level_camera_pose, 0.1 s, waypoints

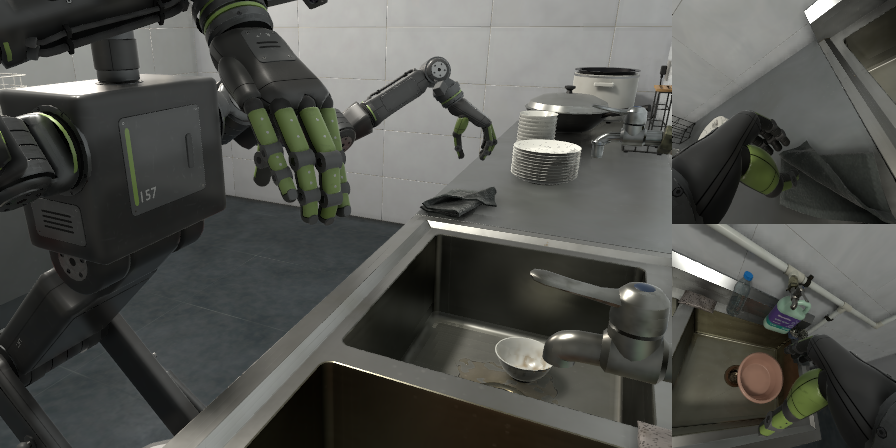R -37 140 460, 0 100 0, 61 0 -79, 96, tips 15 -12 123, 21 106 124, 4 106 125, -13 107 122, -28 104 102. L 338 313 1313, 0 100 0, -98 0 21, 36, tips 15 -22 124, 21 -72 125, 4 -72 125, -12 -72 122, -28 -75 109. Camera 1248, 0 35 94, 100 1 0
R491535365500600500561500421096t500500500i500500500m500500500r500500500l500500500 L584578578500600500402500521036t500500500i500500500m500500500r500500500l500500500

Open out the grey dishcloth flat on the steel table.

R491535365500600500562500421096 L584578578501600500402501521036i500501500m500501500r500501500
